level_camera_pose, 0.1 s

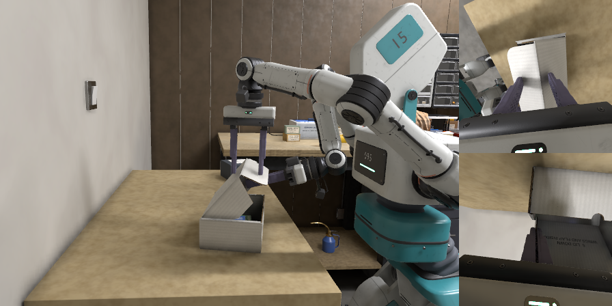R 69 285 1061, -94 30 15, -17 -4 -98, 2. L 51 213 935, -1 100 0, -99 -1 13, 60. Base. Camera 404, 0 18 98, 100 -2 0
R517571515406530515483496402002 L513553484499600500401499513060 B500500500

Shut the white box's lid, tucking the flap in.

R517571515406531516482496402016 L513554484498600501401498513060
